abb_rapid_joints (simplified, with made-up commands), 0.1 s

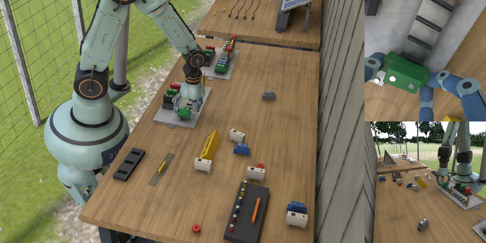R joints -41 9 130 -12 35 35, 247 223 38, -1 -2 -100, 96 26 -1, 34, tips 0 -60 146, 6 5 144, -5 5 144. Torso joints 228. Base. Camera 926 -810 935, -46 65 -60, 82 57 0
MoveAbsJ [-40.5,9.3,130.3,-12.0,34.7,34.8], v10, fine, tool0;
g_MoveTo 34.2;
Set_thumb [0.0,-60.2,145.6];
Set_index [6.2,4.9,144.1];
Set_middle [-5.2,4.9,144.4];
Set_torso [228.2];
Set_base [0.0,0.0,0.0];

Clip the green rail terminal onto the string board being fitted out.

MoveAbsJ [-40.4,10.1,130.5,-12.4,33.6,35.2], v40, fine, tool0;
g_MoveTo 30.6;
Set_thumb [0.0,-19.2,137.7];
Set_index [-16.4,-17.3,121.1];
Set_middle [17.8,-21.1,117.4];
Set_base [-0.2,-0.2,0.0];
